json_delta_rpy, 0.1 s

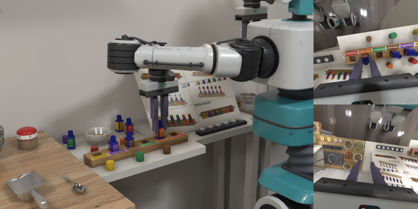R 450 -190 262, 0 0 -100, 0 100 0, 38. L 391 281 55, 0 0 -100, -2 100 0, 24. Base. Camera -768 1040 554, 80 -52 -29, -55 -84 -2

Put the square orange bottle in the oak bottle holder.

{"left": {"position": {"x": 0.6, "y": 0.2, "z": -4.6}, "grip": 0.00}}
